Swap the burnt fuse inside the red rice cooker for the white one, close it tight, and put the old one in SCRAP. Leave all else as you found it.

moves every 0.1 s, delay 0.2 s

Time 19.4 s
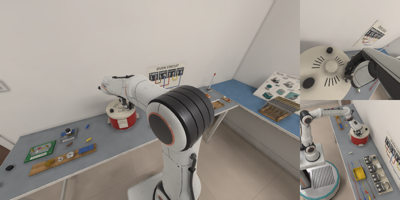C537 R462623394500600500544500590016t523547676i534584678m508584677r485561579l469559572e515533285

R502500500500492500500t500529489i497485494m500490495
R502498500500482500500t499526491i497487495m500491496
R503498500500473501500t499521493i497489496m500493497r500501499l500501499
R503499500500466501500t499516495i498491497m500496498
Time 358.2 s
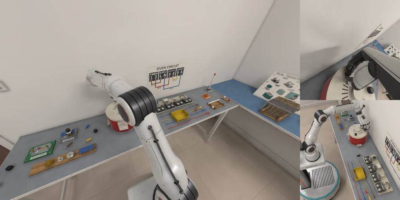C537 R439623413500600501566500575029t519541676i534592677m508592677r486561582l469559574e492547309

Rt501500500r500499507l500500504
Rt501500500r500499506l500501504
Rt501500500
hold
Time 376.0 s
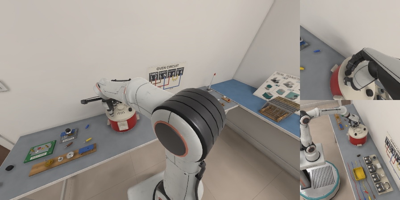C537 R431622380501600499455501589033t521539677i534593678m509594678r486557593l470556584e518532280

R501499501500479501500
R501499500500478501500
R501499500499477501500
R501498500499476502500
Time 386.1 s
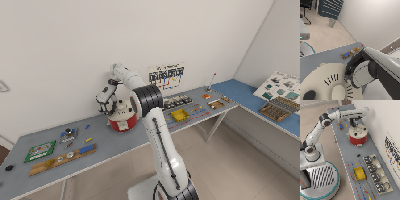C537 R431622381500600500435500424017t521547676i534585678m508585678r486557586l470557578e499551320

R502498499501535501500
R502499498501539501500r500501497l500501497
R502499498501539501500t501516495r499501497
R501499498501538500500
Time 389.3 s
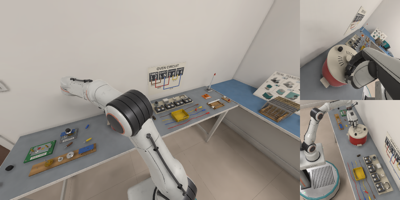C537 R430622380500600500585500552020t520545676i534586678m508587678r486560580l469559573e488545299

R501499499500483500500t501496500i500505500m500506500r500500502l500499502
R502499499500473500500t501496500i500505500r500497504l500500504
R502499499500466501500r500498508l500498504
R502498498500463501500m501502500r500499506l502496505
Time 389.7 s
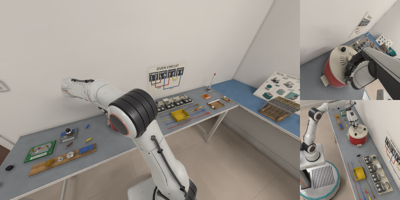C537 R430622381500600500573500568028t521542677i534590678m508591678r486559581l469559574e491542297

R502498498500462501500r500500504l501497505
R503499499500462501500r500500503l501498504
R503499499500461501500r500500503
R502499499500462502500r500500503l501500503
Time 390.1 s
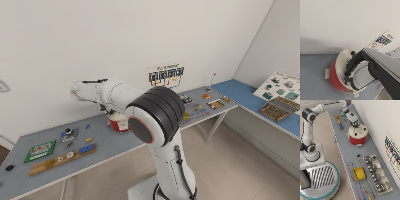C537 R431622380501600499520501598032t521540676i534593678m509594678r486557589l469555581e508534286

R502498499500464502500r500500503
R502499500500467502500r500500503
R502499500500472502500l500501501
R502499500500475502500
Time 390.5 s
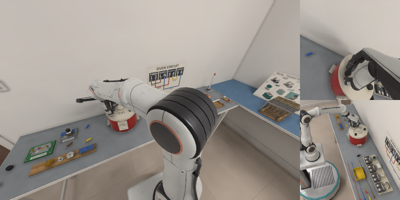C537 R431622380501600499472501596033t521540676i534593678m509594678r486557593l470555584e516532281

R502498500500477502500
R502498500500478501500
R501499500500479501500
R501499500499478501500
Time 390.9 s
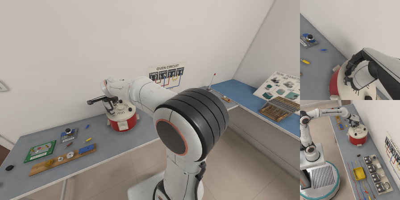C537 R431622380501600500435501576033t521540676i534593678m509594678r486557594l470556584e519532281

R501499500499477501500
R501499501499475502500
R501499501499473502500
R501499501499471501500
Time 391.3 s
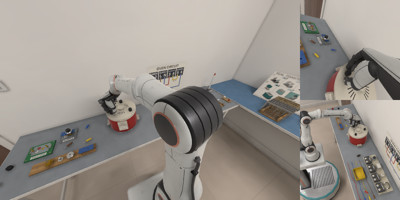C537 R431622381501600501416501554033t521540676i534593678m509594678r486557594l470556584e518532283

R501499500499469501500
R500499500498466501500
R501499500498464501500
R501500501498462501500
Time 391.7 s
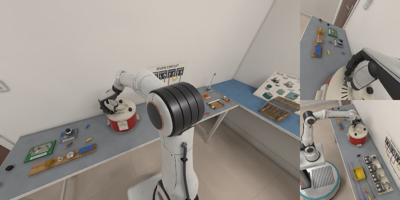C537 R431622381500600501401500512033t521540676i534593678m509594678r486557594l470556584e515534292

R501500500498462500500
R500500500498462500500
R500499500499462500500t500501500i500499500m500498500
R500499500498469500500t500505500i500496500m500495500
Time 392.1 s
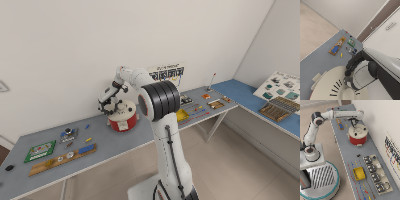C537 R431622381500600501410500457033t521540676i534593678m509594678r486557594l470556584e508541307

R500499499498477499500m500495500
R500500499499486499500t500504500i500496500m500495500
R500500499499494499500t500504500i500496500m500495500
Rt500504500i500496500m500495500
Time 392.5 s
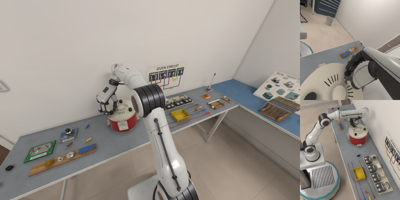C537 R431622381499600501435500424024t521544676i534589678m509589678r486557594l470556584e500550319

Rt500499500i499500500m500499500
Rt501505498i499499499m500497498r500500499l500500499
Rt501512496i499496498m499495497r500500496l501500496
Rt502517495i499493498m499492497
Rt501515496r500500496l501501496
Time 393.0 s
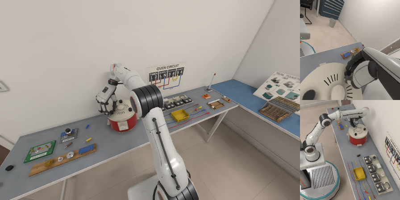C537 R431622381500600500437500422021t521545677i533587678m509586678r486557594l470556584e499552321

Rt501512497i499495499m500494498r500500496l501501496
R501499499500506500500t501509498i499496499m500496498r500500496
R501499499500515500500r500501496l500501497
R502499499500525500500t501510497r500501496l500501497
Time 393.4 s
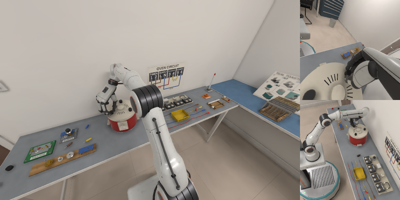C537 R431622381500600500436500423018t521546676i533586678m509585678r486557588l470557578e499551320

R502499499501533500500t501512497i499495499m500495498r500501496l500501497
R502499499501537501500t502514496i499494498m500494497r499501496l500501497
R502499498501539501500t502514496m500493497
R502499498501539501500r499502498l500501498
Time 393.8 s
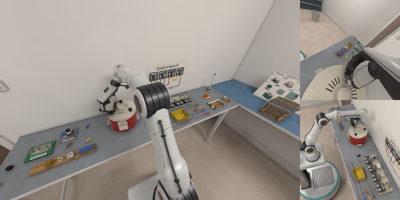C537 R431622381501600499411501454018t521547676i533587678m509586677r486558583l470558574e506542309

R501499498502538500500l500501499
R501499498502537500500
R501499498502534500500r500502499
R501499498502531500500
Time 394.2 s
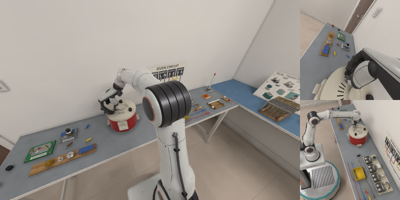C537 R431622381501600498400501503018t521547676i533586677m509585677r486560580l469559572e512536298

R501499498502529500500
R501499498502527500500
R501499498501524499500
R501499499501522499500
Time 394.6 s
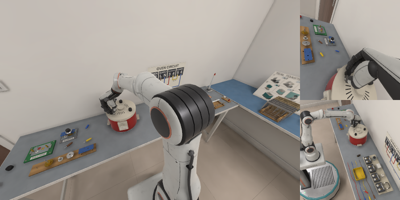C537 R431622381500600499413500549018t521547676i533586677m509585677r486561580l469559572e517533286

R501500499501522499500
R501499499501522499500
R501499499501522499500
R501499499501524499500
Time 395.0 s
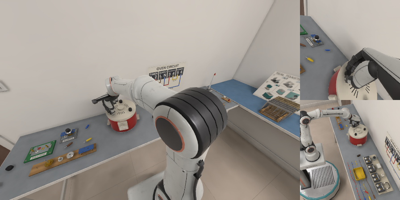C537 R431622381499600499435500576018t521547676i533587677m509586677r486561580l469559572e519532281

R501499499501526499500
R500499500501529499500
R500499500501534498500
R500499500501537498500
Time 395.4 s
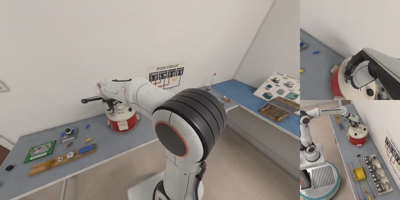C537 R431622380499600499466501594018t521547676i533587677m509586677r486561580l469559572e518532280

R500499500501538499500
R500498500501539499500
R500498501500539498500
R500498501500538498500
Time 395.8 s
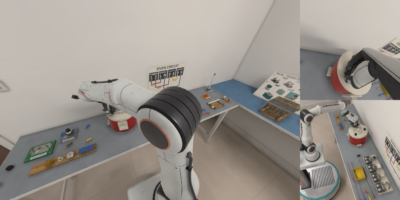C537 R431622380498600500519500598018t521547676i533587677m509586677r486561580l469559572e509534285

R501498501500538499500
R501498501500534499500
R501498501499526499500t501513496m500494498
R501498500499516499500t501506498i500497499m500497499
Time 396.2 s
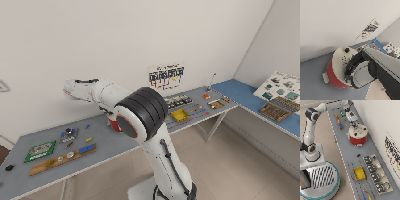C537 R430622380499600501574500568018t521547676i533587677m509586677r486561580l469559572e492542296

Rt501500500i500501500m500500499
R501498500500500500500t501499500m500501500
R501498500500497500500t500498500i500502500m500501500
R502498500500493500500t500498500i500502500m500502500
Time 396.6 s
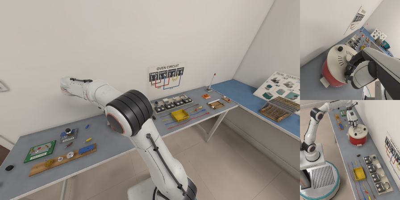C537 R430622380500600500585500552021t521546676i534588678m509587678r486561580l469559572e488545299

R502499500500487500500t500497500i500503500m500503500
R502499499500477500500t500497500m500504500
R502499499500468500500m500502500
R502498498500463501500i500501500m500502500r500497504l501498505
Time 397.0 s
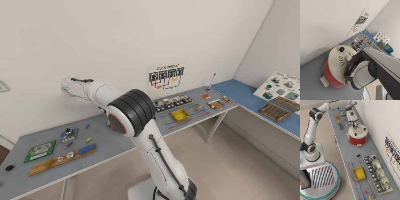C537 R430622381500600500579500561025t521543676i534590678m509589678r486561580l469559572e491543297

R502499499500462501500t501499500i500502500m500502500r500496506l500498504
R502499499500461501500r500498509l501497508
R502499499500462501500r500499505l500499505
R502498499500462502500l500500504
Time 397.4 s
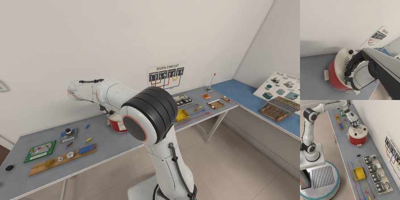C537 R431622381501600499532500595031t521541676i534592678m509593678r486558585l469557576e506535287

R503499499500463502500r500500503l501500502
R503498499500465502500r500500503l501500502
R502498500500470502500r500500503l501500502
R502498500500474502500r500500503l500500502
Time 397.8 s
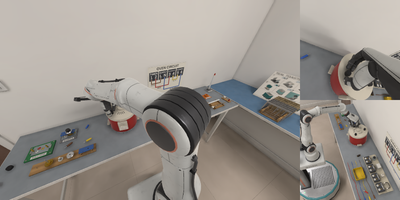C537 R431623380501600499476501597032t521540676i534593678m509593678r486557590l469556582e516532281

R502499500500477502500l500499502
R502499501500478502500
R501499501500479501500t500499500
R501499500500479501500l501500500
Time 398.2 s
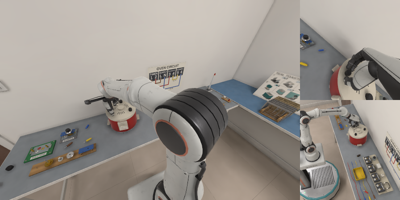C537 R431622380501600500441501581032t521540676i534593678m509593678r486557594l469556584e519532281

R501499500499478501500
R502499500499476501500
R501499500499474501500
R501499500499472502500
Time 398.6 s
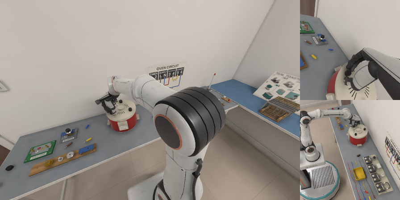C537 R431622381501600501421501561032t521540676i534593678m509593678r486557594l470556585e518532283

R501499501499470502500
R501499501499467501500
R501499500498464500500
R500500500498463500500
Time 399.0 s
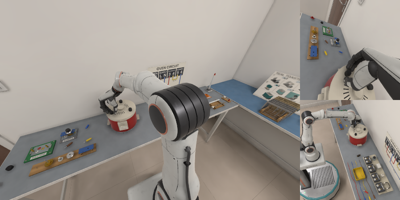C537 R431622381500600501403500524033t521540676i534593678m509593678r486557594l470556585e515534291

R501500501498462500500
R501500500498462500500
R501499500498462500500
R500499500498466500500t500504500i500497500m500495500
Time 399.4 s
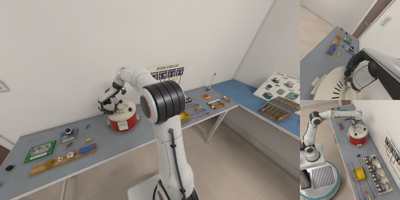C537 R431622381500600502405500469033t521539676i534593678m509593678r486557594l470556585e508540306

R500500500498473499500
R500500499498482499500i500497500m500495500
Rt500503500i500496500m500495500
R501499499499498499500m500495500
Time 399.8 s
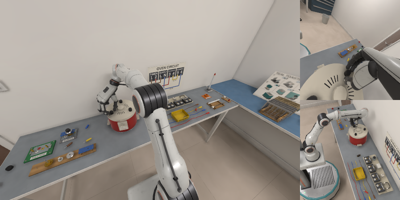C537 R431622381499600501434500425026t521543676i534590678m509589678r486557594l470556585e499551320

Rt500503500i500496500m500495500
Rt500503500i500496500m500500499
R502500500t500499500i500501500m500499499
R502500500500499500500t500505498i499499499m500496498r500500499l500500499
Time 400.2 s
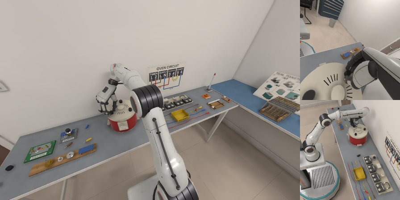C537 R431622381500600500437500422020t521545676i534587678m509585678r486557594l470556585e499552321

Rt501510497i499496498m500493498r500500496l500500496
R501499499500500500500t501511498i499494499m500493498l501500496
R502499499500504500500t501512497i499494498m499492497r500500496l501501496
R502500499500511500500t501513497m499492497r500500496l501501496
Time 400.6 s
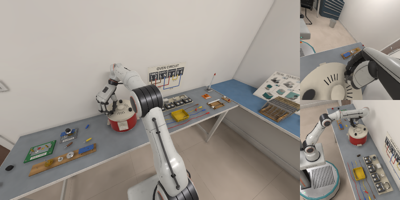C537 R431622381500600500438500422018t522546676i534587677m509585678r486557591l470556582e499552321

R502500499500521500500t501514496i499494498r500500496
R502500499501530500500m500492497r500501496l500501497
R502500499501537500500r500501496l500501497
R502500498501539500500
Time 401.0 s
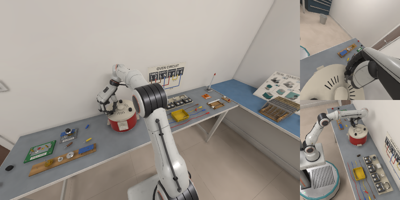C537 R431622381500600499422500438017t521547676i533586677m508584678r486557586l470557578e501548318

R502500498501539501500r499501496l500501497
R502500498501538501500
R502500498501537500500
R501501498502536500500r500502498l500501499
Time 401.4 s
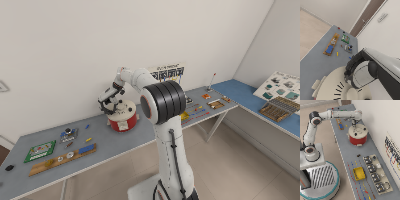C537 R431622381500600499400500490017t521547676i533586677m509584678r486558582l469558574e510539303

R501501498502533500500
R502501498502530500500
R501501498501528499500
R501501498501525499500
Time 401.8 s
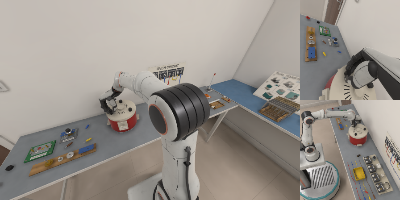C537 R431622381500600499411500545017t521547676i534586677m509584678r486560580l469559573e517533287

R501501498501523500500
R501501498501523500500
R501501499501522499500
R501501499501522499500
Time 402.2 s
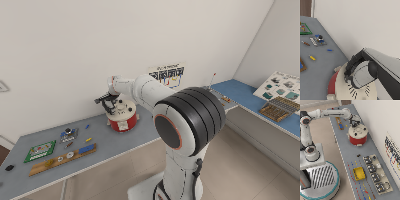C537 R431622381499600499429500571017t521547676i534586677m509584678r486560580l469559572e518532282

R501501499501523499500
R501501499500525499500
R501500499500528499500
R501500499501533499500
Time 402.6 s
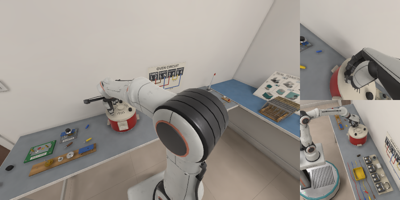C537 R431622381499600500457500590017t521547676i534586677m509584678r486560580l469559572e518532280

R500500500501536499500
R500500500501538498500
R500500500500539498500
R500500500500539499500
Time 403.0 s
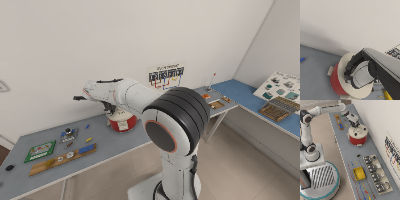C537 R431622381499600500513500599017t521546676i534586677m509584678r486560580l469559572e510533284

R500500500500539499500
R500500501500538499500
R500500501500537499500
R500500500500530499500
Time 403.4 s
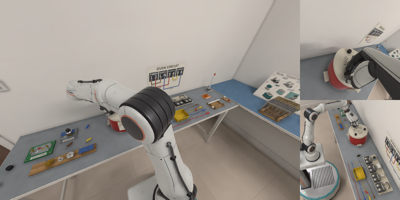C537 R431622381499600500565500576017t521546676i533585677m509584678r486560580l469559572e497539293

R501500500499520499500t502509497i499497499m500494497
Rt501502500i500499500m500498500
Rt500499500i500501500m500501500
R501499500500499500500t500499500i500502500m500501500
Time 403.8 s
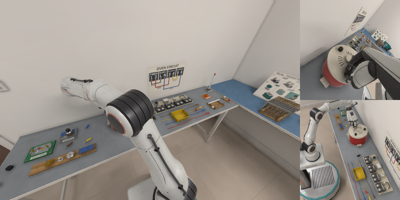C537 R431622381500600500585500553018t520546676i533585677m509584678r486560580l469559572e489544298

R501500500500496500500t500498500i500502500m500502500
R501499500500489500500t500498500i500503500m500503500
R501499499500481500500t501495500i500505500m500508500r500499502l500499502
R502498498500472500500r500496505l500500504
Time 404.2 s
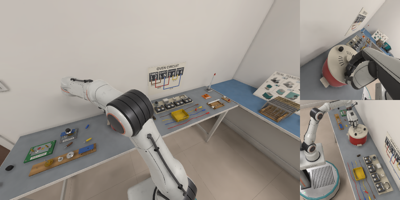C537 R430622381500600500581500559024t520543676i534588677m509587678r486560580l469559572e490543298

R502498499500465501500t501498500r500498508l501498505
R502498499500462501500m500501499r500499506l501497508
R503499499500462501500i500501500r500500504
R503499499500462502500m500499500r500500503l500500502
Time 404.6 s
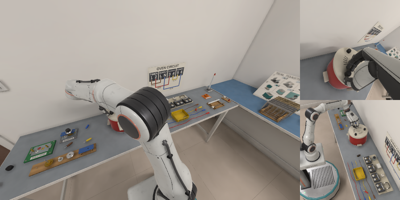C537 R430622381501600499550500587033t521540676i533592677m509594678r486557586l469558577e498538292

R502498499500462502500r500500503l501500502
R502498499500462502500r500500503l501500502
R502498499500464502500r500500503
R503498500500469502500r500500503l500499502
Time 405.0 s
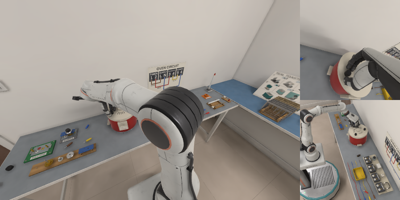C537 R431623380501600499495501600032t521540676i533593677m509593678r486557591l469556582e511533284

R502498500501473502500
R502499500500475502500
R502499500500477501500
R501498501500479501500
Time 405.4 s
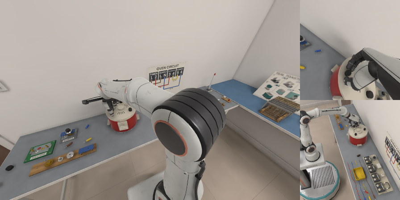C537 R431623380501600500451501587032t521540676i533593677m509593678r486557594l469555585e518532280

R501498500499479502500
R502499500499478502500
R502499500499477501500
R501499500499475501500
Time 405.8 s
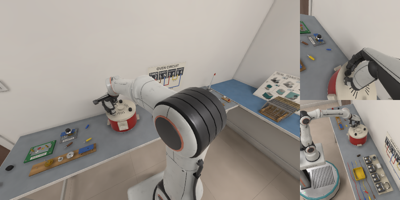C537 R431622381501600500426501567032t521540676i533593677m509593678r486557594l469555585e518532282

R500499501499473501500
R500499501499471502500
R501499500499468501500
R501499500499465501500
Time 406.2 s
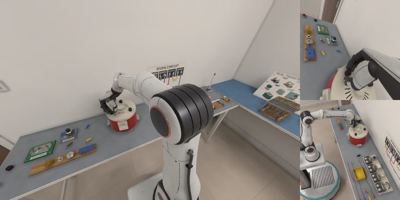C537 R431622381501600501404500529032t521540676i533593677m509593678r486557594l469555585e515534290

R501499500498463501500
R501499501498462501500
R500499501498462500500
R500499500498462500500
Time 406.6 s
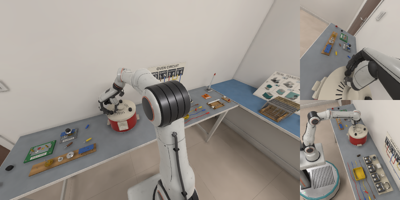C537 R431622381500600501402500482032t521540676i533593677m509593678r486557594l469555585e511537300

R500500500498463500500t500502500i500499500m500497500
R501499500498469499500t500504500i500497500m500495500
R500499499499478499500i500497501m500495500
R500499499499489499500t500504501i500497501m500495500
